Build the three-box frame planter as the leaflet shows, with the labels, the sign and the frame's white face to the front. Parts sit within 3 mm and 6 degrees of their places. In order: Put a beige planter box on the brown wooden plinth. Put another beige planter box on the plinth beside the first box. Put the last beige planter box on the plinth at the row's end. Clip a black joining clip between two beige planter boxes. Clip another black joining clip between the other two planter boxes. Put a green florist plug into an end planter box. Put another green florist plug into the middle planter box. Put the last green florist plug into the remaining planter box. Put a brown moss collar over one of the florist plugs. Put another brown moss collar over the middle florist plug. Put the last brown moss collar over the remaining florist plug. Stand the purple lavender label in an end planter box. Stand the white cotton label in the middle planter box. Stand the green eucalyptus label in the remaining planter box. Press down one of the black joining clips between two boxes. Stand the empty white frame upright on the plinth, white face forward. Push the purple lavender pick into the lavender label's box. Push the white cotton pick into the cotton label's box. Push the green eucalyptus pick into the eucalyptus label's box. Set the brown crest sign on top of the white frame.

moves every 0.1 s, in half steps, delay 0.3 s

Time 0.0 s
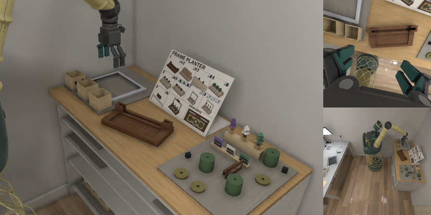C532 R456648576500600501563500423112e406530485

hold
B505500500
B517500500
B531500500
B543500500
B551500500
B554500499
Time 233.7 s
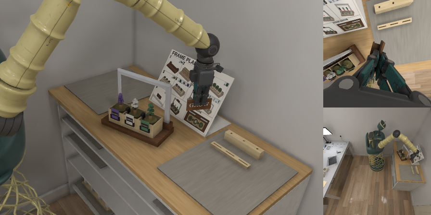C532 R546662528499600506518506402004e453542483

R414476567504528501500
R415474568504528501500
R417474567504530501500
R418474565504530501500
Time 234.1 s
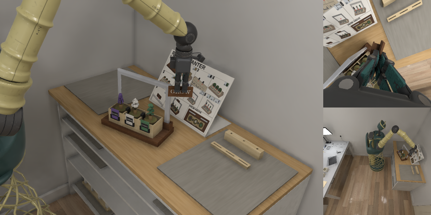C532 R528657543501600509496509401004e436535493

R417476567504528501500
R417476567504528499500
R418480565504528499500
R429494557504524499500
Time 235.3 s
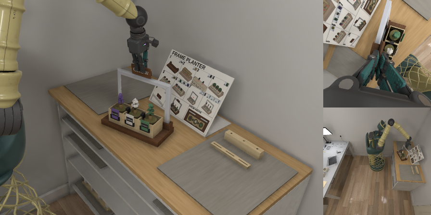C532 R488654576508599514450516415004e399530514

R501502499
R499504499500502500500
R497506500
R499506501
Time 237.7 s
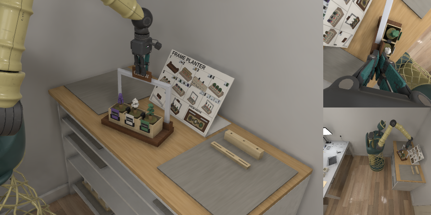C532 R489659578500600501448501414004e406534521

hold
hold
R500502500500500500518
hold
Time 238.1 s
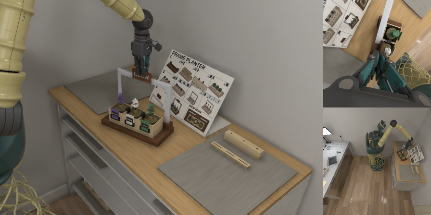C532 R489660578500600500448500414004e407535522

hold
hold
hold
hold
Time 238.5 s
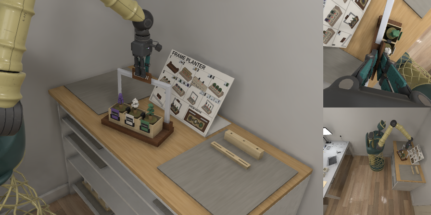C532 R489660578500600501449500414021e407535522

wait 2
R497490500
R497474500
R499458499
R499446496
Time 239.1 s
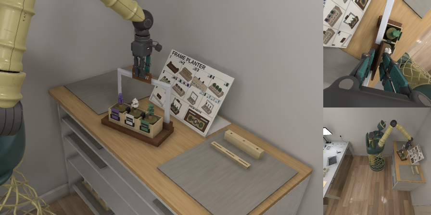C532 R489660578500600500448500414024e407535522

R499454496e493486473
R499478499e523486460
Re547488450
Re552490448
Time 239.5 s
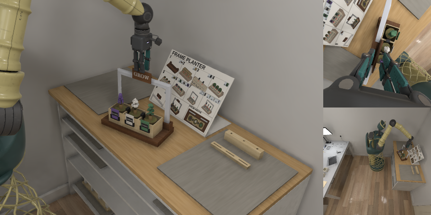C532 R489652578500600501449500414024e403533519

Re554494449
Re555496448
Re554500449
Re556504449
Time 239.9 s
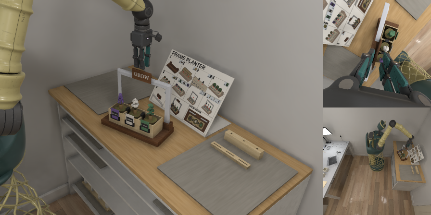C532 R489649577500600500449500414024e411530509

R500500500500500500500e556506452
Re556508452
Re558512453
Re559516455
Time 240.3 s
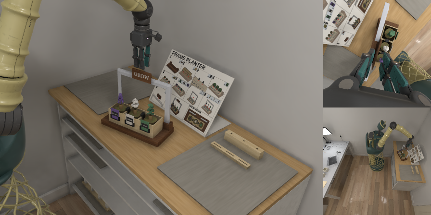C532 R489649577500600500448500414024e423530498

R500500500e559518455
Re561522456
Re559526457
Re559528460
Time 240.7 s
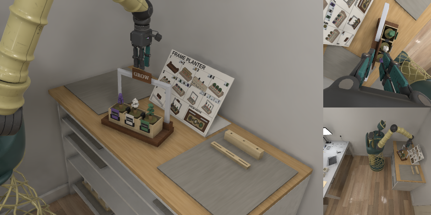C532 R489649577500600500449500414024e435533487

Re561530462
Re562534463
Re561538464
Re559542466
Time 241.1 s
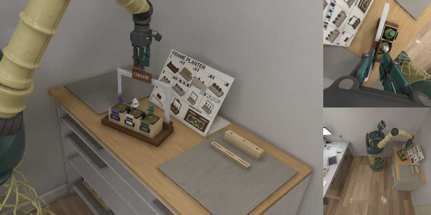C532 R489649577500600500448500414024e448538478

R499500501e559546469
Re559548472
Re558550473
Re555552476
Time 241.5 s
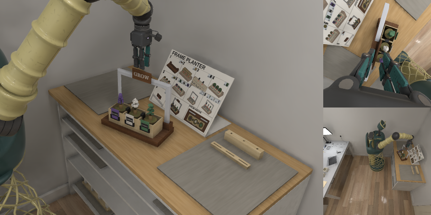C532 R489649577500600500448500414024e461546470

Re552554479
Re552556481
Re551558483
R494496494500500500540e542550480
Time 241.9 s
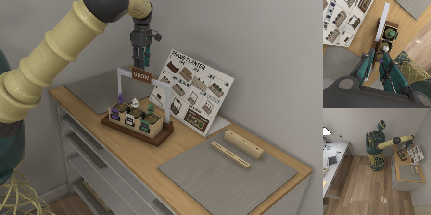C532 R489649577500600500448500414024e473557463

R484482476500500500540e517524466
R472468455500498500540e494500449
R459470434500500500540e487494434
R455480427500500500531e493504425
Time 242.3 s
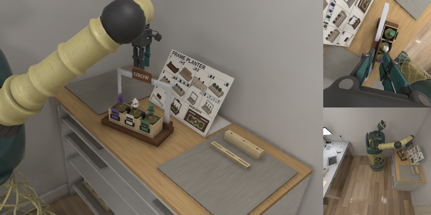C532 R489649577500600500448500414029e484569459

R462488434e503518432
R470492445e500516446
R476494462e497508463
R482494476
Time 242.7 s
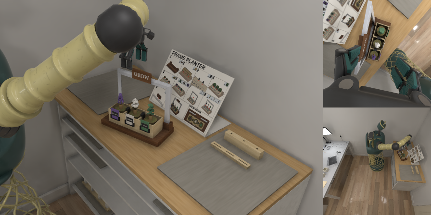C532 R480643564501600501449501414099e482569445

R491498489
hold
hold
R499498501
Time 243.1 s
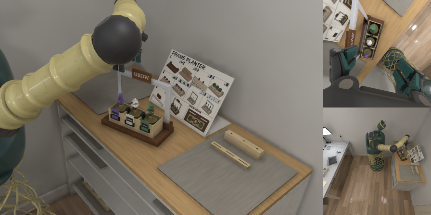C532 R475642555501600501449501414100e482572435

hold
hold
R499500501
hold
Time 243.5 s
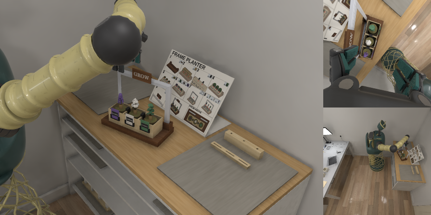C532 R475642554500600501449501414100e482572435

hold
R503484508
R509472517
R518478535
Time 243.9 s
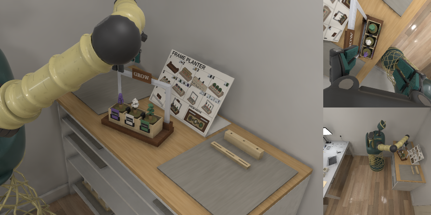C532 R475642554500600501449501414100e482572435

R528492554499500501460e506492554
R540510573499500501460e514500573
R547526583500500500460e516504583
R541542572500500500460e517510573
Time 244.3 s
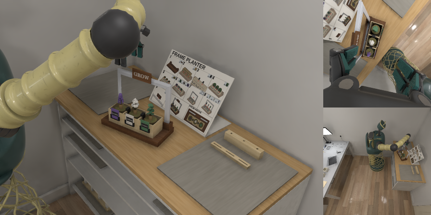C532 R478637560500600500449500414100e481569439

R528548554501500499464e516514555
R516546530e513514532
R506536511
R501520501
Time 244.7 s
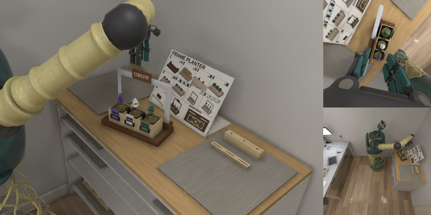C532 R488644576499600499449499414038e485570456

hold
hold
R497512500
R499524499501502501500
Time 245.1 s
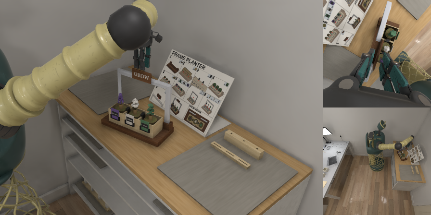C532 R489651578499600500449500414024e487572460

R499530499
R499528499e508512500
R497526500e508512500
R497520500e506508500
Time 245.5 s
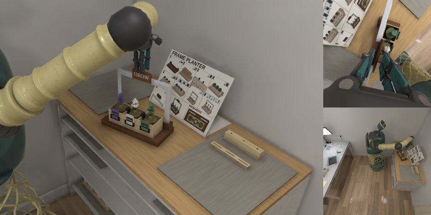C532 R489654578499600500448500415024e487573460

R500512500
hold
hold
R499498501501500499476
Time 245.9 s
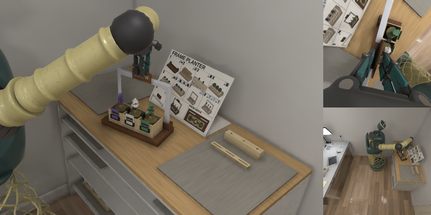C532 R489659578499600501448500415024e489575461

hold
hold
hold
hold
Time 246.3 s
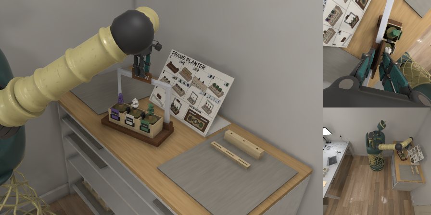C532 R489659578500600501448501415019e489575461

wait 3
R500502500
hold
hold
R503502497
R506500497
hold
hold
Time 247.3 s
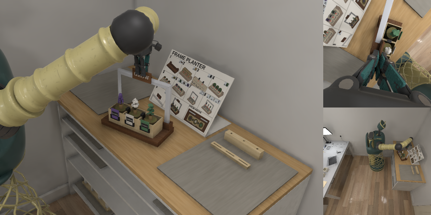C532 R489659578500600501448501415004e489575460

hold
R497500500500500500514
hold
R500500500
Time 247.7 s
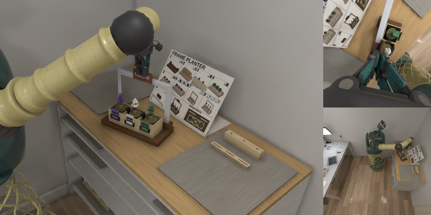C532 R490659577500600501448501415004e489575460

hold
hold
hold
hold
hold
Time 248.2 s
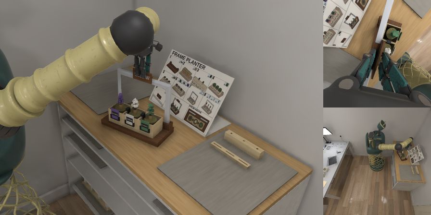C532 R490660577499600501448501415020e489575460

R499490501
R499474501
R497458500e493490496
R497446497e491488492
R490444484500500500540e487484479
R480454466499500501540e486486463
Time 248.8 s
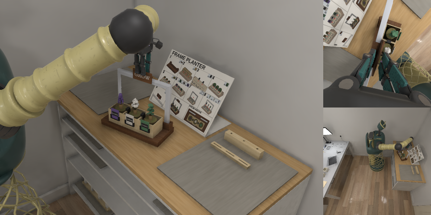C532 R490656577499600501448501415020e488574460

R469466446500500500540e489492446
R459474431500500500540e487496431
R459482428500500500537e487500431
R463488435e490504439
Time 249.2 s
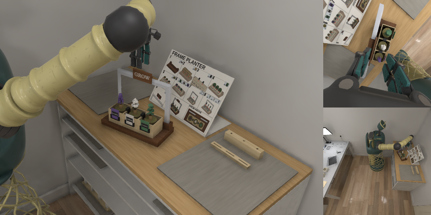C532 R487645572499600501448501415057e485571454

R470492451e493504453
R479496465e494506469
R487498479e497504483
Re500502497
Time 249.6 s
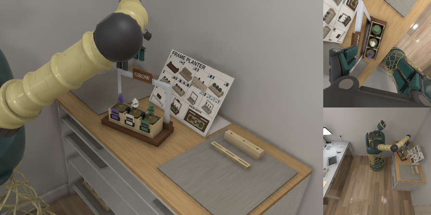C532 R478641558500600502448502415100e483571439

hold
hold
R499498501
hold
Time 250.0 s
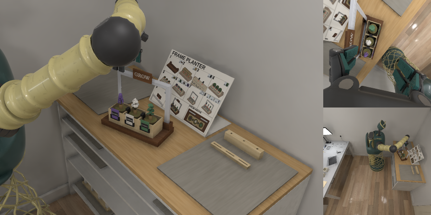C532 R476641554500600501448501415100e482572434

hold
R499498501
hold
hold
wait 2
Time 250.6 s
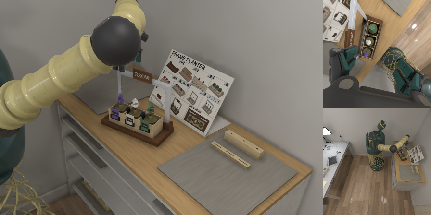C532 R476641554499600501448501415100e482572434

hold
hold
hold
hold
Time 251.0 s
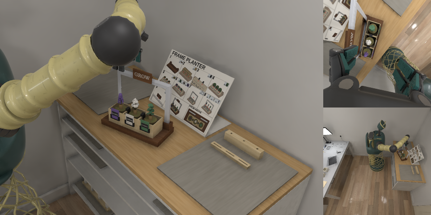C532 R476641554499600501448501415100e482572434

hold
hold
hold
hold
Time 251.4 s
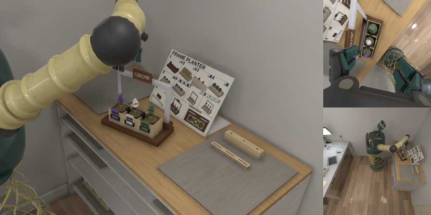C532 R476641554499600501448501415100e482572434

done
